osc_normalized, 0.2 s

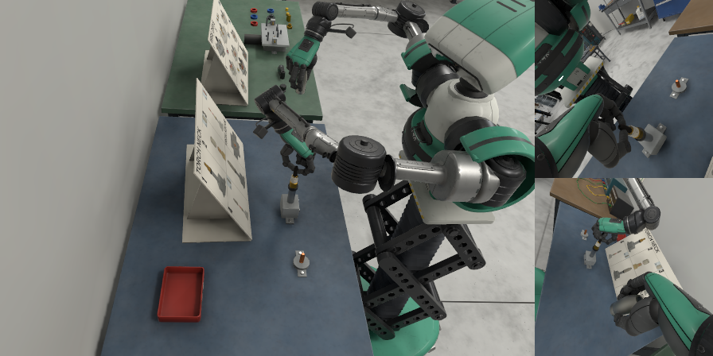R 375 -294 264, 1 0 -100, 58 81 1, 21, tips 14 29 124, 23 65 125, 6 64 124, -10 43 56, -22 42 51. L 398 -7 161, 0 0 -100, 91 -41 0, 0, tips 15 -35 106, 19 -56 108, 7 -44 67, -9 -40 59, -21 -40 54. Base. Camera 570 862 973, -8 -72 -69, -100 3 8

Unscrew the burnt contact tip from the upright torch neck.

[0.000, 0.000, 0.000, 0.000, 0.000, 0.000, 0.89, 0.000, 0.000, 0.000, 0.000, 0.000, 0.000, 0.000, 0.000, 0.000, 0.000, 0.000, 0.000, 0.000, 0.000, 0.000, 0.002, 0.001, 0.002, 0.003, 0.002, 0.279, 1.00, 0.000, 0.000, 0.000, 0.000, 0.000, 0.000, 0.000, 0.000, -0.012, 0.000, -0.006, -0.011, -0.004, 0.001, -0.013, 0.000, 0.000, 0.000]
